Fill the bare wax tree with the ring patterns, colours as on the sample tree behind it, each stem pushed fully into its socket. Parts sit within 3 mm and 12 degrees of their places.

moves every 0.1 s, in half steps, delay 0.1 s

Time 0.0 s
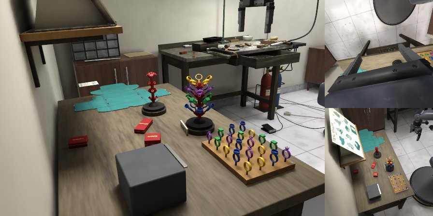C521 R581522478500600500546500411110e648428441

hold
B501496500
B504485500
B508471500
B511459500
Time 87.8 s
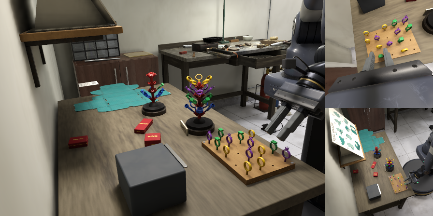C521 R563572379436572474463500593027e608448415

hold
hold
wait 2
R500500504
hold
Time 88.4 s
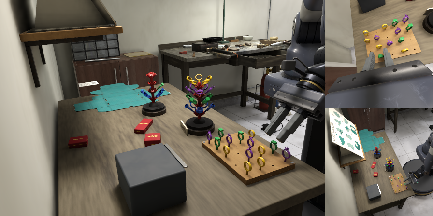C521 R562573379436572474463500593027e608449414

hold
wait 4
R498504502
R498512502
R500518502
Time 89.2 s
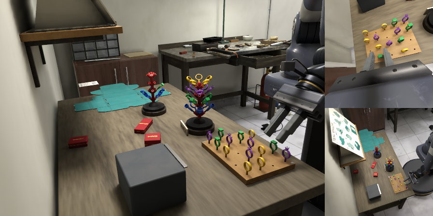C521 R562574379436572474463500593027e607449414

R500522504
R500520502
R500518502
R500510502
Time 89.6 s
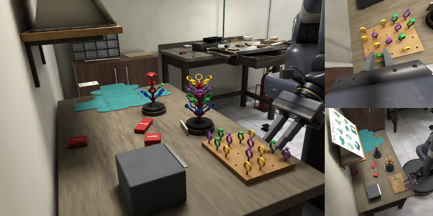C521 R562578379436572474463500593027e606453410

R500504502
hold
hold
R502500504500500500493
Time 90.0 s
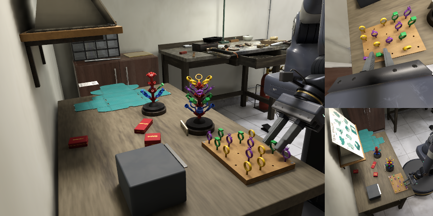C521 R562579379436572474463500593027e606454409

hold
R500498502
hold
hold
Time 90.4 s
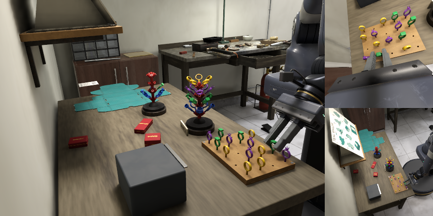C521 R562579379436572474463500593021e606454409

hold
R500480502
R500458504
R497436510496504498500
R490418519493510493500
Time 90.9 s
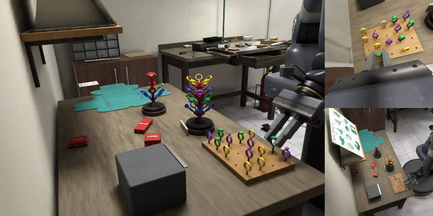C521 R562575379436572474463500593021e607451413

R474410544483524484500
R459412566474540475500
R454424576473546471500
R454434576473546471500
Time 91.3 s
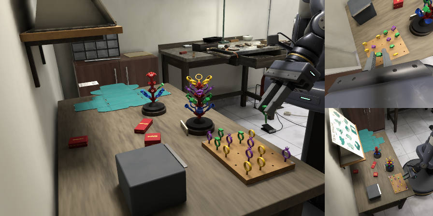C521 R557557387440576477481514597021e610436434

R457444572476544476500
R461454567478542478500
R461458570478546476500
R456462578478550474500
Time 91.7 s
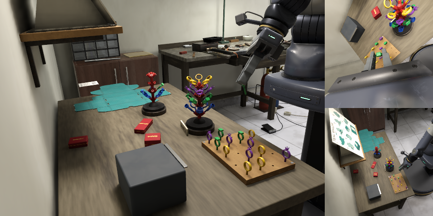C521 R547544403448583480517533593021e613430454

R449464593475558469500
R441468607473566465500
R436478614475572465500
R432492618479574466500
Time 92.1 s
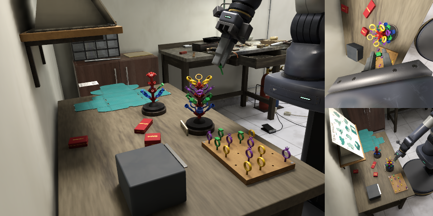C521 R536536422460590484562539568021e615428463

R430510620485574466500
R430524620489574467500
R432538614493572469500
R431550610495570471500
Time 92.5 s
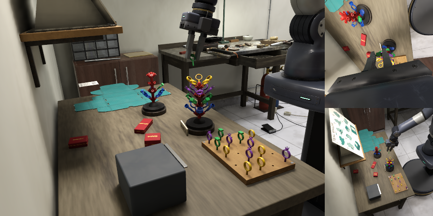C521 R521537448477597489595525520021e602431465

R430560602499568474500
R429566591502566476500
R437562568504554480500
R447556545503542486500
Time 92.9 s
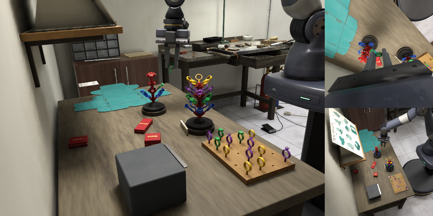C521 R505549470493600495595505469021e578442471

R461544524505528492500
R475534510503516494500
R488518499
R496510498502502500500
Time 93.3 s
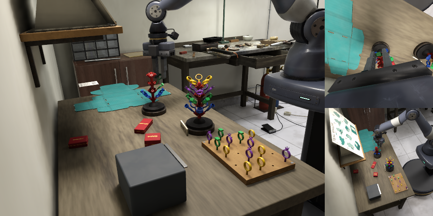C521 R496559476500600498586499448021e565452474

R500502496
R502502498500500500500
R502500500
hold
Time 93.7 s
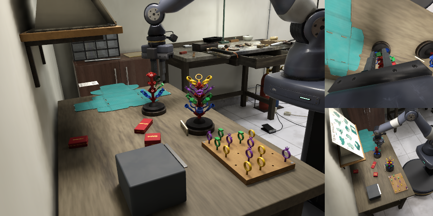C521 R495561475500600498585499448021e564453473

hold
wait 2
R502498498
hold
hold
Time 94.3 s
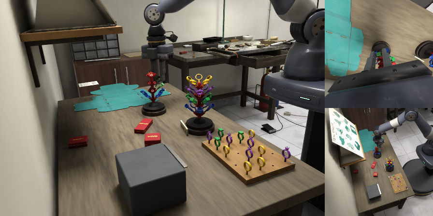C521 R495561475501600498585499448021e564453473

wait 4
R500502498
R498504498
R498504496
R498504496
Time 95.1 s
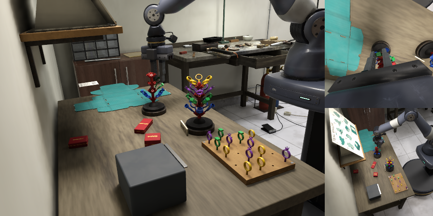C521 R495561475501600498585498448021e564454473

R498504496
R498502498
R500500498
hold
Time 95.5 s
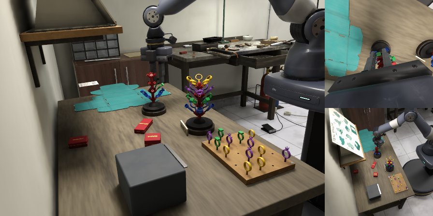C521 R494562474501600498585499448021e563455473

hold
hold
R498502498
R496506496
R497506494
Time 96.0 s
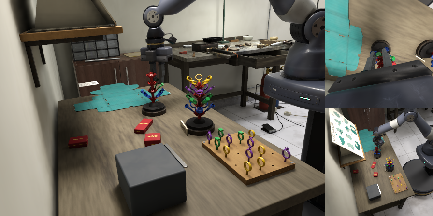C521 R494563474501600498585499448021e563455472

R499506494
hold
hold
hold
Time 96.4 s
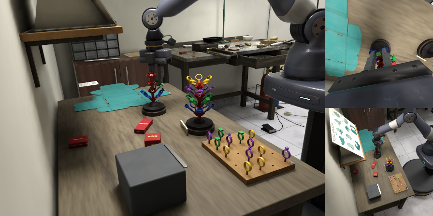C521 R493564473501600498585499448021e562456472

R500502498
R498502496
hold
hold
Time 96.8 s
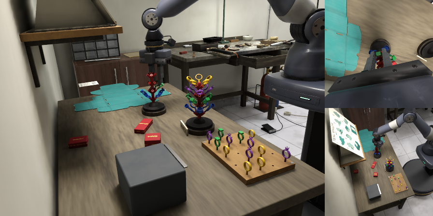C521 R493564472501600498585499448021e561456472

R502500500
hold
R502500500500500500506
hold
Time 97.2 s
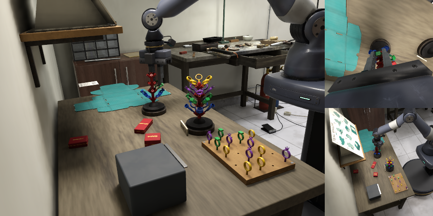C521 R493564472501600498585499448021e561456472

hold
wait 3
R504484504
R509468509
R515456510500496502500
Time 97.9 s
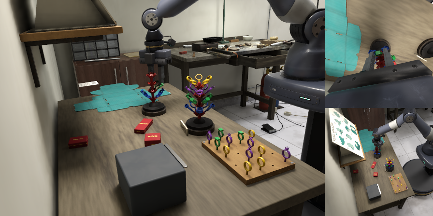C521 R493563472501600498585498448027e562456472

R520452500500488504500
R526454482499476508500
R532460465499466512500
R539460450501456514500
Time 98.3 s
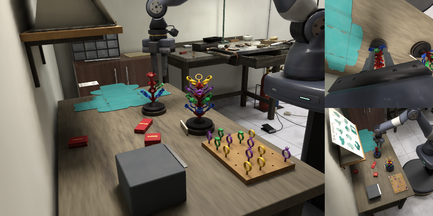C521 R497554472497600498590501456027e569449471

R547458436502448518500
R554456419506434523500
R560454403509424527500
R565458394513420529500
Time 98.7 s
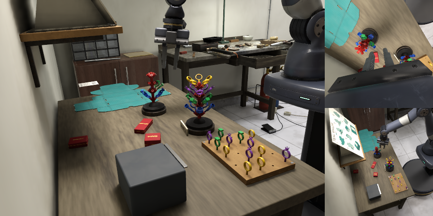C521 R506545458485599496599515495027e584438466

R565466392517418530500
R565474392523418530500
R567484388527416531500
R567500390529420531500
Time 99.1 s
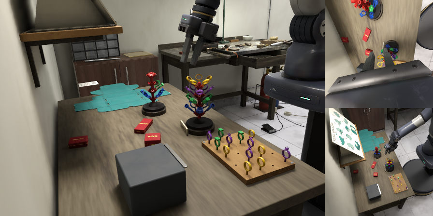C521 R521538434465594494577532555027e604431461

R565514392529422533500
R556528405527430531500
R546538424526442527500
R536544441522454520500
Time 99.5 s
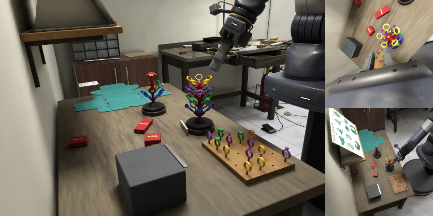C521 R535540412448585488524527593027e611430456

R529546455516462518500
R522548464515466516500
R519548468513470515500
R519552472513472515500
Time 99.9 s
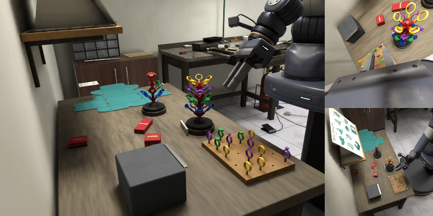C521 R541550401441579483492515599027e607433446

R517556474511472515500
R516564476511472515500
R514562479507476513500
R509552487503484508500
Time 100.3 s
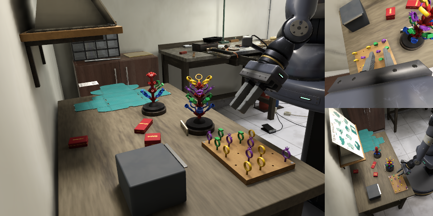C521 R546563395437574477470503595027e600440432

R505540492502492504500
R502524498
R500512502
hold
